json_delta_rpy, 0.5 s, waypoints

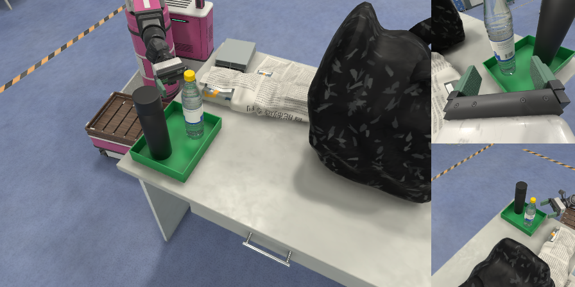R 555 442 129, 69 71 -14, 72 -70 0, 94. Camera 1193 777 720, -59 -20 -78, -30 95 -1

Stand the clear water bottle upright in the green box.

{"done": true}
